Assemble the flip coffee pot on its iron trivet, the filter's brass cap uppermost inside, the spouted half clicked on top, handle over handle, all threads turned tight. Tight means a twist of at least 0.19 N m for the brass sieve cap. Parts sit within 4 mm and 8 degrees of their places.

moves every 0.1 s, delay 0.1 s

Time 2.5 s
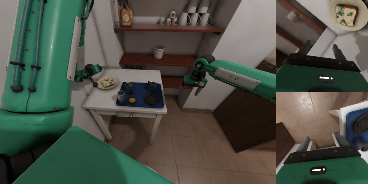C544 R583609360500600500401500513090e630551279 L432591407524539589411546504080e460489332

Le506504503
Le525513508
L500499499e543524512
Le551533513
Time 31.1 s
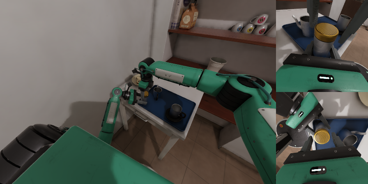C544 R514616367500600500539500592068e583554306 L516632367594534501501500400054e447658287

R501499499500445500500
R501499499500446500500
R500499499500446500500
R500499499500445500500
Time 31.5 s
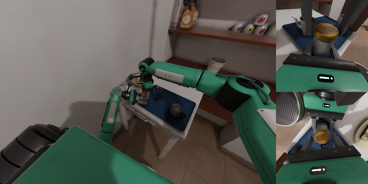C544 R514616367500600500461500592068e584555306 L516632367594534501501500400054e447658287

R500499499500445500500
R500499499500445500500
R500499499500447499500
R501499499500454499500
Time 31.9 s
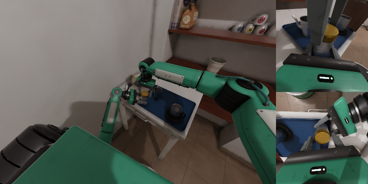C544 R514616367499600500407499536068e584556306 L516632367594534501501500400054e447658287

R500499499499464500460
R500499499500479500460
R500499498500492500460
R501499498500499500490
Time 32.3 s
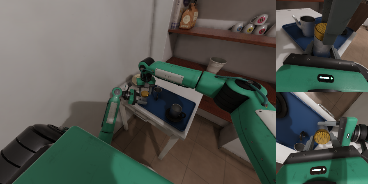C544 R513616367500600500401500484054e584557306 L516632367594534501501500400054e447658287

R501499499500501500490
R501499499500500500490
R501499499500500500500
hold
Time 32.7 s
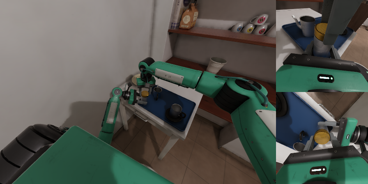C544 R514616367499600500402499483054e584557306 L516632367594534501501500400054e447658287

hold
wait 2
R501500499500514500500
R501501499500529500500
R501502499501542500500
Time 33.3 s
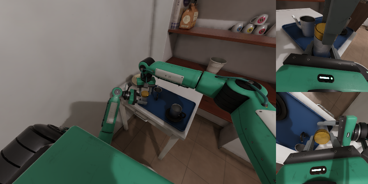C544 R514616367499600500400499496054e584557306 L516632367594534501501500400054e447658287

R501502499501550500500
R501502499500553500500
R501502499500554500500
R501502499501555500500
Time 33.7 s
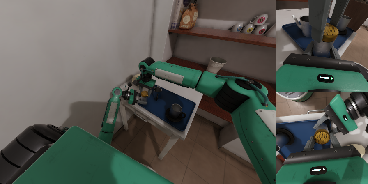C544 R514616367500600500429500570054e584556306 L516632367594534501501500400054e447658287

R501502498501555500500
R501502499501555500500
R501502499500554500500
R501502499500554500500
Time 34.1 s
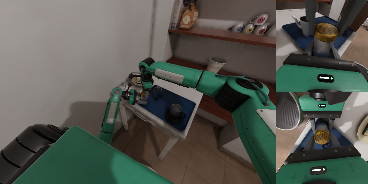C544 R514616367500600500491500600054e584556306 L516632367594534501501500400054e447658287

R501502499501555499500
R501502499501555499500
R501502499501555499500
R501502499501555499500
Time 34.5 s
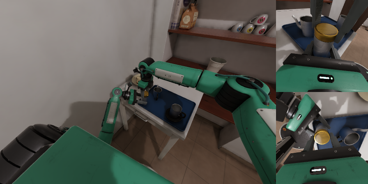C544 R514616367500600500564501577054e583555306 L516632367594534501501500400054e447658287

R501502499501555499500
R501502499501555499500e498495500
R501502499501555499500
R501502499501554499500
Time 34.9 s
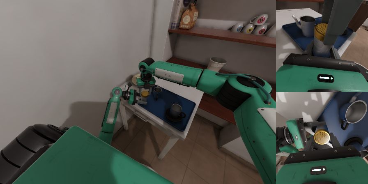C544 R513617367499600500600501507054e583554306 L516632367594534501501500400054e447658287

R501502499500554499500
R502502499500554499500
R502502499500555499500
R502502499500555499500
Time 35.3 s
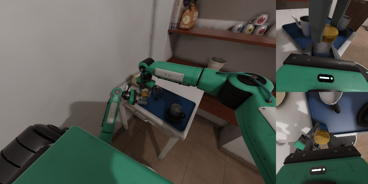C544 R513617367499600500575500434054e583552306 L516632367594534501501499400054e447658287

R502502499500553499500
R502502499500546499500
R502502499500537499500
R502502498500522499500
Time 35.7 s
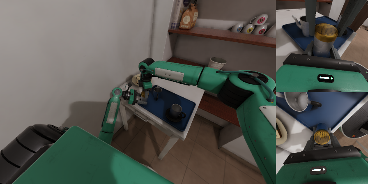C544 R513617367499600500515500401054e583550306 L517632367594534500500500400054e447658287

hold
L500499499
hold
R501502499 L500499499500499500526
hold
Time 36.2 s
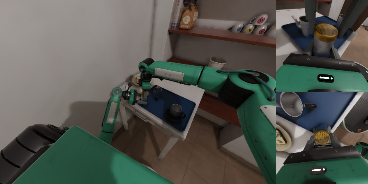C544 R513617367500600500503500400054e583550306 L517632367594534500500500400054e447657287

hold
hold
hold
hold
R501502499500501500500
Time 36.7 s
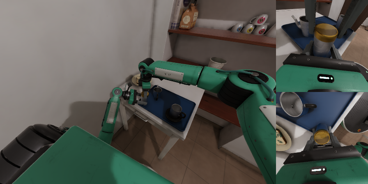C544 R513617367500600500502500400054e582550306 L516632367594534500500500400080e447658287

hold
hold
hold
R501499498 L499499499
R501488498 L489496499
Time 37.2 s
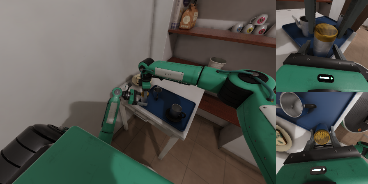C544 R513617367500600500501500400054e582550306 L516632367594534501501500400080e447658287

R503473497 L478491499500500500510
R512462491500499500500 L467484501
R524460484 L461479503e482496512
R536465478500498500500 L463473507e484494519
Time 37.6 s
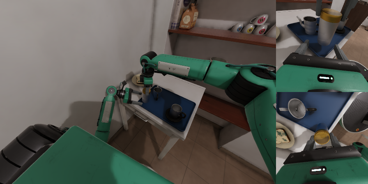C544 R517605365500600500502500400054e585544304 L506628367594534501501499400090e442657288

R544473474499497500500 L469470510e486492524
R546477472499497500500 L477475510e487491522
R546478471499498500500 L484482507e483492515
R546477470500498500500 L492490503e487495508
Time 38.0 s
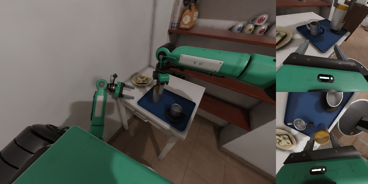C544 R537593353500600500506500400054e608535293 L492616372594534501501499400090e433653297

R546477471500497500500 L498496499501500500500
R545478472499497500500
R541482475499498500500 L501499499
R530495481
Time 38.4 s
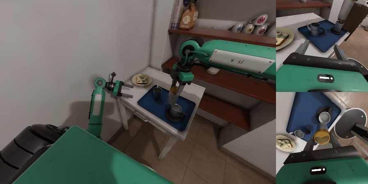C544 R554585343500600500509500400054e621532283 L492615372594534501501500400090e432653298

R518506488500499500500
R508507494
hold
hold
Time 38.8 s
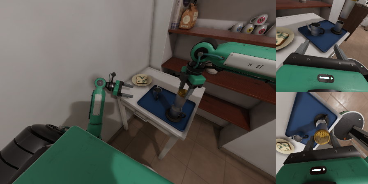C544 R560586339500600500510500401054e629533276 L492615372594534501501500400090e432653298

hold
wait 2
R503508501
R504516503
R504519502
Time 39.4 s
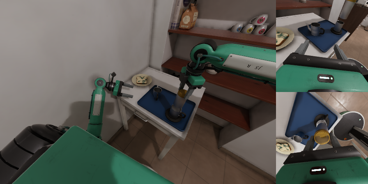C544 R561589340500600500510500401054e629534276 L492615372594534501501500400090e432653298

R501517500
R500515498
R500513498
R501508499
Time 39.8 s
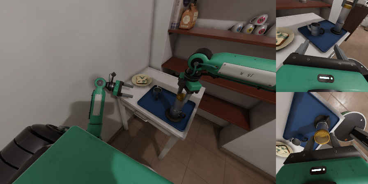C544 R562596340500600500510500401054e630538277 L492615372594534501501500400090e432653298

R500502499
hold
hold
hold
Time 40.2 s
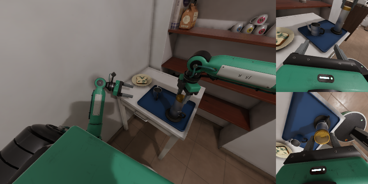C544 R562598340500600500510500401054e630539277 L492615372594534501501500400090e432653298

R500511499
R500523499e500510503
R500530499e499512504
R500529498
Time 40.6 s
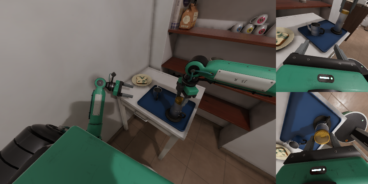C544 R562604340500600500510500401054e630541277 L492615372594534501501500400090e432653298

R500523498
R501516498
R501507499
hold
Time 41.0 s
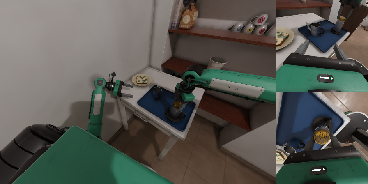C544 R562613340500600500510500401054e630545278 L492615372594534501501500400090e432653298

R500501499
hold
R500499499
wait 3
R500500499500500500522
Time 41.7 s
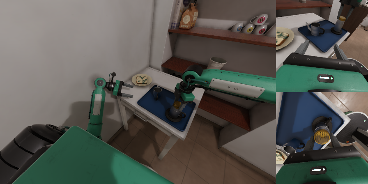C544 R562613340500600500510500401054e630545278 L492615372594534501501500400090e432653298

hold
hold
hold
R500498499500500500514
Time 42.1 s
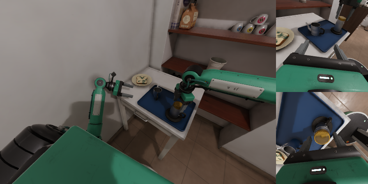C544 R562613340500600500510500401076e630545278 L492615372594534501501500400090e432653298

R500487499
R500473500500499500500
R493471513500489500500
R484479530500475500500
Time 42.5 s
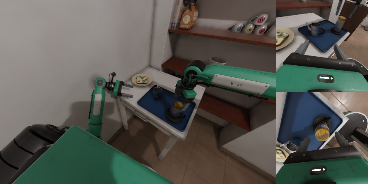C544 R561606341500600500512500401090e630543278 L492615372594534501501500400090e432653298

R477494545500464500500
R474507552500459500500
R473514554500456500500
R473515554501456500500
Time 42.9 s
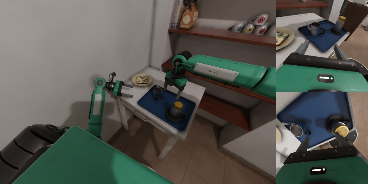C544 R552605360500600499561499421090e617544289 L492615372594534501501500400090e432653298

R474515551501459500500
R476514546502462500500
R483516533502472500500
R491520519501484499500
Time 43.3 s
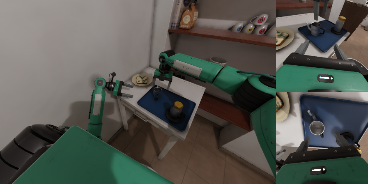C544 R541611380500600499594500467090e595552302 L492615372594534501501500400090e432653298

R498515508501493499500
R500506502
hold
hold
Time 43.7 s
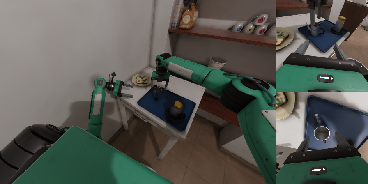C544 R540617384501600499597499476090e588556305 L492615372594534501501500400090e432653298

R501510500500496500500
R501522501500492500500
R501527500500494501500
R501524499
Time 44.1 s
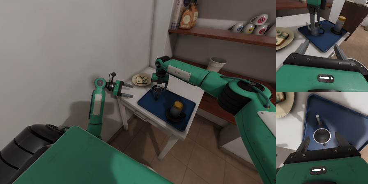C544 R540623385501600499599499483090e587558305 L492615372594534501501500400090e432653298

R501514499
hold
hold
R500498498501500500460
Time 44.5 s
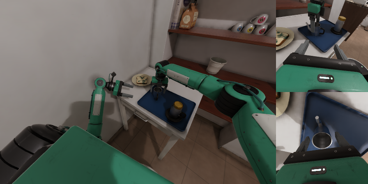C544 R540628385500600499599500484090e587562305 L492615372594534501501500400090e432653298

R501499498501500500460
R501499499500500500460
R500499499500500500460
R500499499500500500490
